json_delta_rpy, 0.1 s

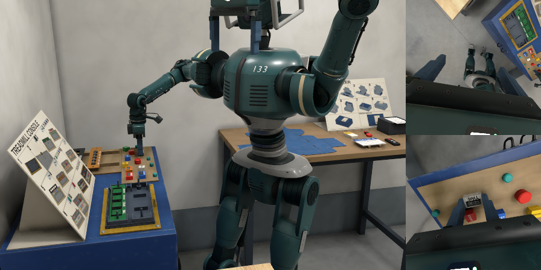R 192 -482 925, 0 0 -100, 59 80 0, 35. L 379 172 1385, 0 0 -100, 0 -100 0, 110. Base. Camera 1129 798 1472, -68 -67 -30, -70 72 -2

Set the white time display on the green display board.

{"right": {"position": {"x": 0.0, "y": 0.0, "z": 7.0}, "grip": 0.29}}
